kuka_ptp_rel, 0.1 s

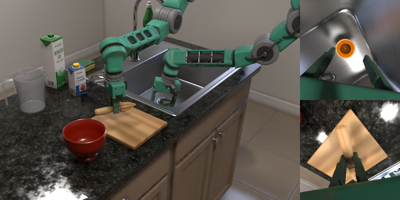R joints 6 -36 74 57 141 117 -3, 409 -277 971, -1 1 -100, -67 -74 0, 20. L joints -84 -11 36 55 147 85 95, 83 -227 824, 16 -13 -98, 53 -82 20, 82. Torso joints 554. Base. Camera 1447 330 1730, -79 -35 -51, -43 90 3

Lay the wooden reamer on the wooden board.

R: GRIP(0.3)
L: PTP_REL {A1 -1.08, A2 -4.48, A3 0.69, A4 5.16, A5 -1.37, A6 -4.12, A7 3.23}
